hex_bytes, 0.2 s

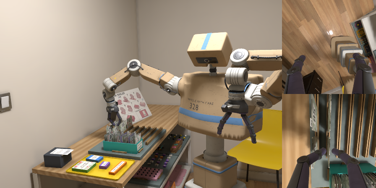R -201 527 1783, 13 98 14, 92 -7 -38, 14, tips 0 -15 146, 0 15 147. L 358 363 997, 0 100 0, -64 0 77, 126, tips 0 75 146, 0 -74 147. Base. Camera 659, -1 18 98, 100 5 0

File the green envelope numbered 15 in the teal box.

800800800800800800F0B8008337FF8007B880B800800800800800800000800800800800800800800800800
